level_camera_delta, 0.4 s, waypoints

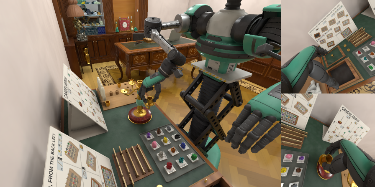R 46 381 549, 0 100 0, -100 0 -6, 27, tips 15 27 124, 24 69 125, 6 70 125, -10 43 56, -22 41 51. L 264 264 242, 0 100 -1, 91 0 40, 96, tips 15 12 123, 21 -106 124, 4 -106 125, -13 -107 122, -28 -104 102. Base. Camera 579, 0 53 85, 100 0 0

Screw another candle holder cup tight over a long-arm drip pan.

R500500501500391499497t499502499i500501500m500499500r500500500l501499501 L500500500500500500500 B500500500
